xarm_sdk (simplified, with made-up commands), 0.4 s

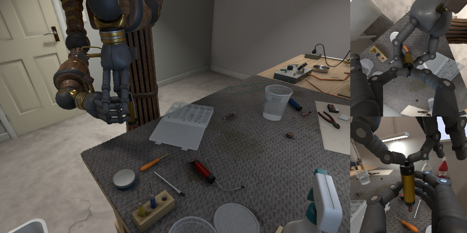R 715 88 249, 39 92 0, 92 -39 0, 22, tips 0 -20 144, 23 19 146, 0 19 146, -23 19 146. L 717 87 297, -2 1 -100, -100 4 2, 2, tips 0 13 128, 23 -100 131, 0 -7 130, -23 -98 133. Camera 1251 217 543, -85 2 -53, 5 100 -4
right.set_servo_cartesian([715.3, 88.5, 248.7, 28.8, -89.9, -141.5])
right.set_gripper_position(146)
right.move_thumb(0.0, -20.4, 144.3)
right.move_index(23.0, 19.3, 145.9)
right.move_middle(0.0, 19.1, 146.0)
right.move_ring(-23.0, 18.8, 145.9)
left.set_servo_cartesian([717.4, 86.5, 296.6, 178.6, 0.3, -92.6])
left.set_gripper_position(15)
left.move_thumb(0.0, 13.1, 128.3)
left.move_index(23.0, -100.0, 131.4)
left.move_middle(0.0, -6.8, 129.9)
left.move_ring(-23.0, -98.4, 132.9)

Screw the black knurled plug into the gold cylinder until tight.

right.set_servo_cartesian([715.1, 88.6, 249.0, 31.6, -89.9, -144.3])
right.set_gripper_position(46)
right.move_thumb(0.0, 10.6, 128.5)
right.move_index(23.0, 2.1, 139.4)
right.move_middle(0.0, 1.9, 139.9)
right.move_ring(-23.0, 2.1, 139.5)
left.set_servo_cartesian([716.8, 85.7, 296.0, 179.4, 0.3, -115.1])
left.set_gripper_position(0)
left.move_thumb(0.0, 0.7, 121.4)
left.move_index(23.0, -89.4, 139.3)
left.move_middle(0.0, 10.0, 118.2)
left.move_ring(-23.0, -88.4, 140.2)
